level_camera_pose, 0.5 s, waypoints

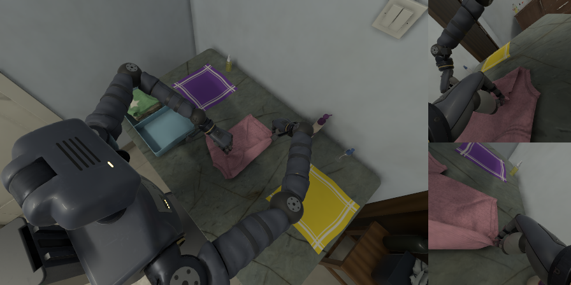R 281 834 450, 1 100 -2, -29 2 96, 0, tips 12 44 124, 17 53 126, 6 45 62, -10 43 56, -22 41 51. L 42 843 362, 26 95 -17, -79 31 52, 0, tips 13 -42 123, 17 -51 125, 6 -45 63, -10 -43 56, -22 -42 51. Base. Camera 876, -2 90 44, 100 2 0
R570709362501600498471502596000t500500500i500500500m500500500r500500500l500500500 L510711341526595483421531552000t500500500i500500500m500500500r500500500l500500500 B500500500

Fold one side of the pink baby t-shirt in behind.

R573708360500600503466497594000t509541474i509456471l501499501 L510711341528594482422533552000t508463477i508540472l501501500
